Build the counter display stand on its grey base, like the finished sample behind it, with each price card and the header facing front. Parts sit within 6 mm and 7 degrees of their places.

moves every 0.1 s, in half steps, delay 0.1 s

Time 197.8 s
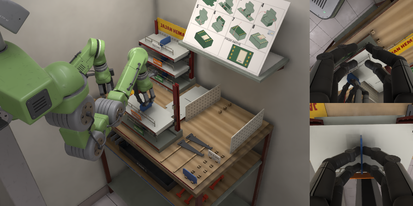C540 R477756555506600502567498426000t519494646i518507646m482507646r482494646e447706482 L435743558506600506494494600013t519514646i518485647m482485646r482515647e375713512

R502506496
R500504497
hold
R499502499
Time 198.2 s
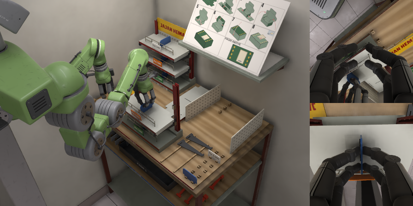C540 R478757555506600502567498426000t519494646i518507646m482507646r482494646e447707482 L435743558506600506494494600013t519514646i518485647m482485646r482515647e375713512

hold
R497502500
R496502501
hold
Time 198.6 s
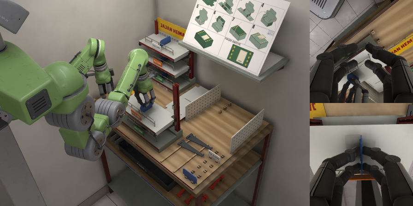C540 R477757555506600502567498426000t519494646i518507646m482507646r482494646e447707482 L435743558506600506494494600013t519514646i518485647m482485646r482515647e375713512

R499502499
R499502496
R502504493
hold
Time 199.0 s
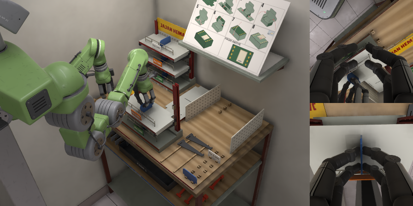C540 R477757555506600502567498426000t519494646i518507646m482507646r482494646e447707482 L435743558506600506494494600013t519514646i518485647m482485646r482515647e375713512

Rm500466477
R500506497
R499508499
R499510499
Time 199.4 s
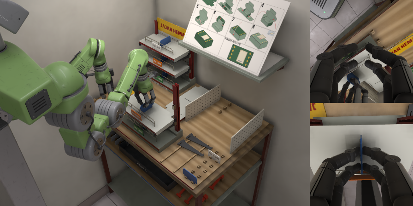C540 R477757555506600503567498426000t519494646i518507646m482507646r482494646e447707482 L434743558506600506494494600013t519514646i518485647m482485646r482515647e375713512

R500516497
R500522497
R500522497
Ri500466476r500535476
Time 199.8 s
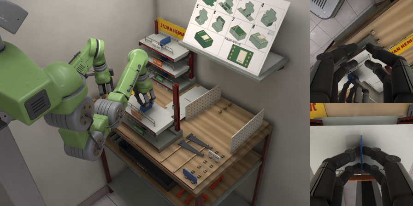C540 R477758555506600503567498426000t519494646i518507646m482506645r482494646e447707482 L434743558506600507494494600013t519514646i518485647m482485646r482515647e375713512

hold
hold
hold
R502510496
R500502497500500500500
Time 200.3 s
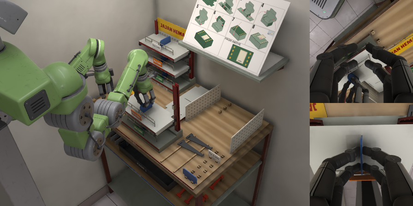C540 R477758555506600503567498426000t519495646i518507646m482507645r482494646e448707482 L434743558506600506494494600013t519514646i518485647m482485646r482515647e375713512

R500496497
R500492497
R499492496
R497492497
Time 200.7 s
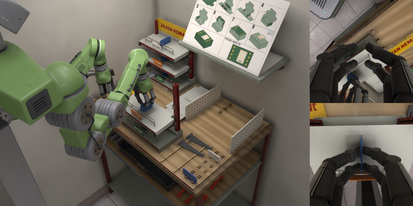C540 R478757555506600503567498426000t519495646i518507646m482507646r482494646e447707482 L435743558506600506494494600013t519514646i518485647m482485646r482515647e375713512

hold
hold
R497500497503500503500
R496502496506500506500
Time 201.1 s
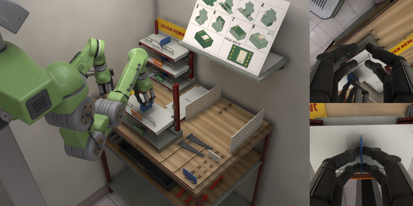C540 R477756555506600503567498426000t519495646i518507646m482507646r482494646e447707481 L435743558506600506494494600013t519514646i518485647m482485646r482515647e375713512

hold
hold
hold
hold
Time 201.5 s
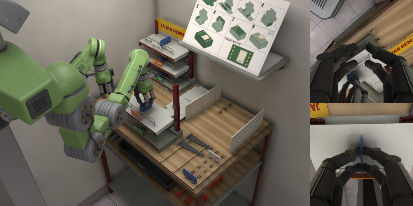C540 R477757555503600505567502426000t519495646i518507646m482507646r482494646e447708480 L435743558506600506494494600013t519514646i518485647m482485646r482515647e375713512

R497500497500498500500
R499500496
hold
hold
hold
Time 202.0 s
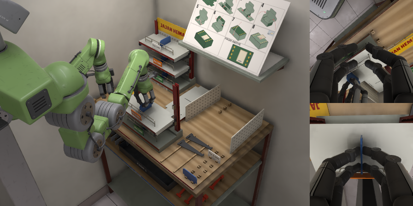C540 R477757555503600505568502427000t519495646i518507646m482507646r482494646e447708480 L435743558506600506494494600013t519514646i518485647m482485646r482515647e375713512

hold
R499502499
R500504497
R500504497
hold
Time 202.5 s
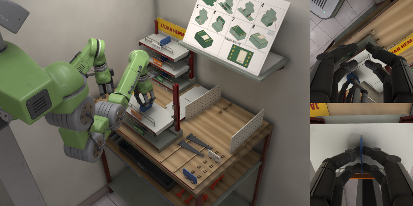C540 R477757555503600505568502427000t519495646i518507646m482507645r482494646e447708480 L435743558506600506494494600013t519514646i518485647m482485646r482515647e375713512

R496502498
hold
R496502501
hold
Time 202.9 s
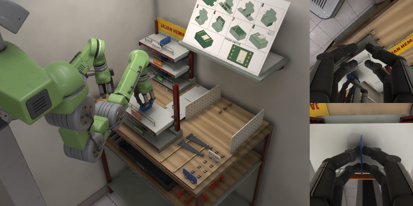C540 R477757555503600505568502427000t519495646i518507646m482507645r482494646e447708480 L435743558506600506494494600013t519514646i518485647m482485646r482515647e375713512

hold
R499502496
R500502494
R503504494
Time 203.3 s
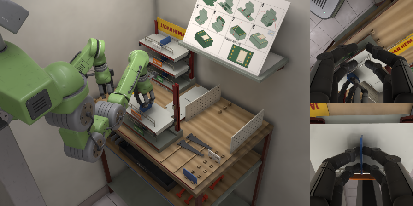C540 R477757555503600505568502427000t519495646i518507646m482507645r482494646e447708480 L435743558506600506494494600013t519514646i518485647m482485646r482515647e375713512

hold
R499506499
hold
R499510499
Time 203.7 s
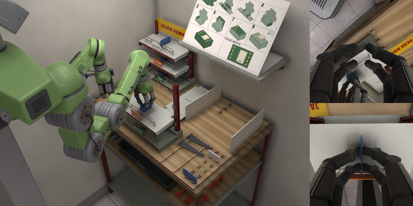C540 R477758555503600506568502427000t519495646i518507646m482506645r482494646e447708480 L434743558506600506494494600013t519514646i518485647m482485646r482515647e375713512

R499516499
R499522499
R500522497499500501500
hold
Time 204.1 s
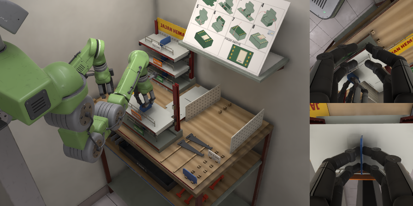C540 R477758555504600506568502427000t519495646i518507646m482506645r482494646e448708481 L434743558506600507494494600013t519514646i518485647m482485646r482515647e375713512

hold
R500510497
R497500497500500500500
R497496497
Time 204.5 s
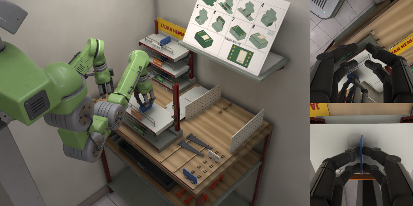C540 R477758555503600505568502427000t519495646i518507646m482506645r482494646e448708481 L434743558506600506494494600013t519514646i518485647m482485646r482515647e375713512

R497492497
R497490497
hold
hold
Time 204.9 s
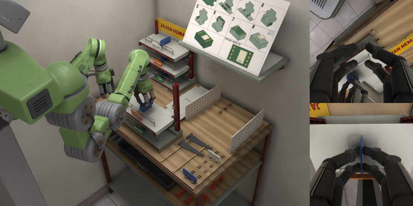C540 R476756555503600506568502427000t519495646i518507646m482506645r482494646e447708480 L435743558506600506494494600013t519514646i518485647m482485646r482515647e375713512

hold
R501502499503500503500
R503502497504498504500
hold
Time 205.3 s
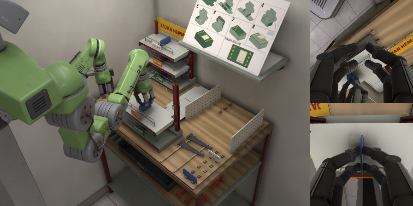C540 R477757555502600507568504427000t519495646i518507646m482506645r482494646e448708480 L435743558506600506494494600013t519514646i518485647m482485646r482515647e375713512

R500498497501500501500
hold
hold
hold
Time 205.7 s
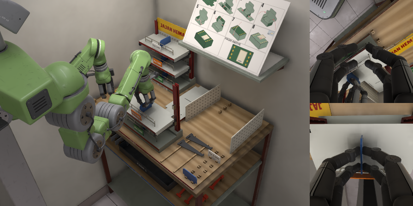C540 R477757555501600508568505427000t519495646i518507646m482506645r482494646e448709479 L435743558506600506494494600013t519514646i518485647m482485646r482515647e375713512

hold
R497502500
R497504500
R497504500
R497502500
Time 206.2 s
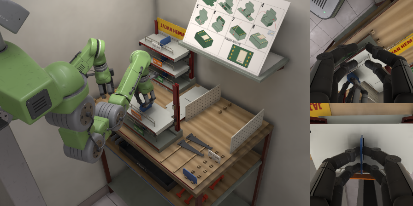C540 R477757555501600508568505427000t519495646i518507646m482506645r482494646e448709480 L435743558506600506494494600013t519514646i518485647m482485646r482515647e375713512

hold
R497502500
R496502501
hold
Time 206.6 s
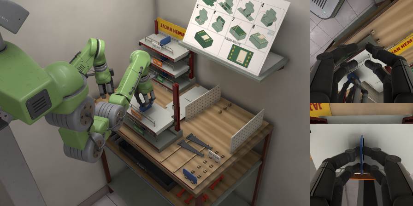C540 R476757556501600508568505427000t519495646i518507646m482506645r482494646e448709480 L435743558506600506494494600013t519514646i518485647m482485646r482515647e375713512

hold
R499504496
R502504493
hold
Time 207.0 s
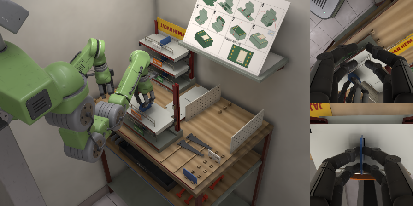C540 R476757555501600508568505427000t519495646i518507646m482506645r482494646e448709480 L435743558506600506494494600013t519514646i518485647m482485646r482515647e375713512

hold
R499506499
R499508499
R499510499
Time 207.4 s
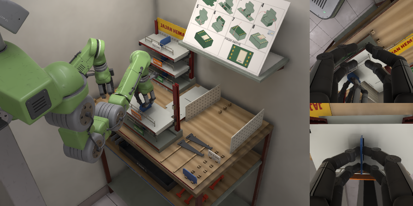C540 R476758555501600508568505427000t519495646i518507646m482506645r482494646e448709480 L435743558506600506494494600013t519514646i518485647m482485646r482515647e375713512

R500516497
R500522497
R502522496
hold
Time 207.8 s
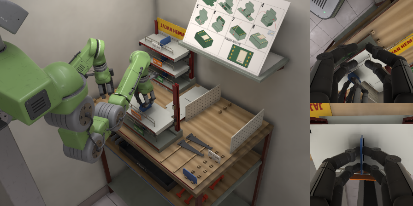C540 R476758555501600508568505427000t519495646i518507646m482506645r482494646e448709480 L434743558506600507494494600013t519514646i518485647m482485646r482515647e375713512

R500522497
hold
hold
R500512497
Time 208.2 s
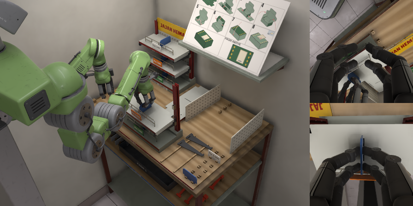C540 R476758555501600509568505427000t519495646i518507646m482506645r482494646e448709480 L434743558506600506494494600013t519514646i518485647m482485646r482515647e375713512

R499502499500500500500
R499496499
R497492497
R497492497
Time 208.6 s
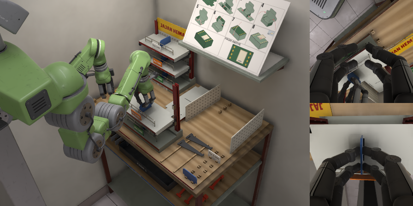C540 R477757556501600508568505427000t519495646i518507646m482506645r482494646e448709480 L435743558506600506494494600013t519514646i518485647m482485646r482515647e375713512

hold
hold
hold
R502500496
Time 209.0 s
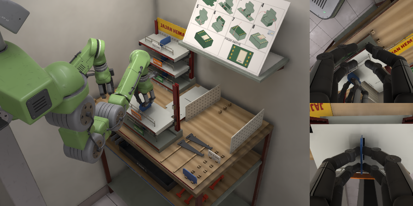C540 R476757555501600508568505427000t519495646i518507646m482506645r482494646e448709479 L435743558506600506494494600013t519514646i518485647m482485646r482515647e375713512

R503500497499500501500
R502500496
R500498497
hold
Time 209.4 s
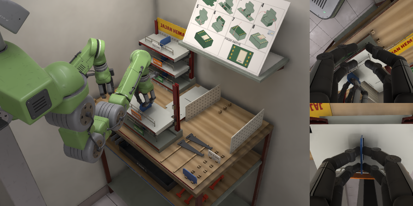C540 R477757555500600508568505427000t519495646i518507646m482506645r482494646e448709480 L435743558506600506494494600013t519514646i518485647m482485646r482515647e375713512

hold
hold
R500502497
R504506496
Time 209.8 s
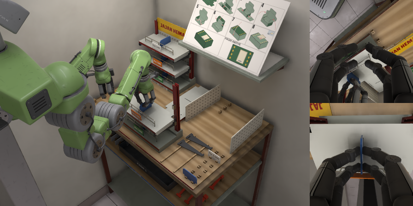C540 R477757555501600508568505427000t519495646i518507646m482506645r482494646e448709480 L435743558506600506494494600013t519514646i518485647m482485646r482515647e375713512

hold
R500502497
R496502498499500499500
hold
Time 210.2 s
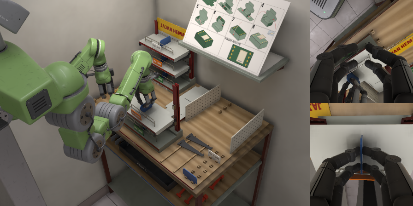C540 R477757555501600508568505427000t519495646i518507646m482506645r482494646e448709480 L435743558506600506494494600013t519514646i518485647m482485646r482515647e375713512

R496502501
hold
hold
R499504496
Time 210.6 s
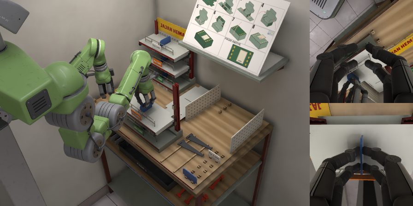C540 R477757555501600507568504427000t519495646i518507646m482506645r482494646e448709480 L435743558506600506494494600013t519514646i518485647m482485646r482515647e375713512

R502504493
hold
hold
R499506499
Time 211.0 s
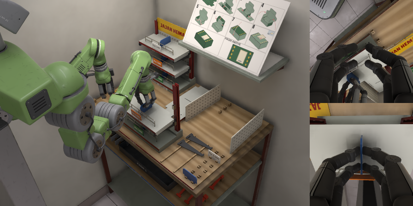C540 R477757555501600507568505427000t519495646i518507646m482506645r482494646e448709480 L435743558506600506494494600013t519514646i518485647m482485646r482515647e375713512

R499508499
R499510499
R499516499
R497522500
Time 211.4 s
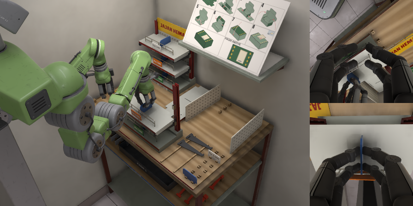C540 R477758555501600508568505427000t519495646i518507646m482506645r482494646e448709480 L434743558506600506494494600013t519514646i518485647m482485646r482515647e375713512

R499524499
hold
hold
R500512497500500500500
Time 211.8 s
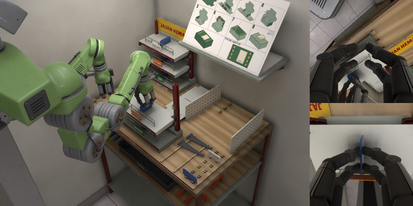C540 R477758555502600508568505427000t519494646i518507645m482506645r482494646e448709480 L434743558506600507494494600013t519514646i518485647m482485646r482515647e375713512

R499500499
R499496499
R497492497
hold
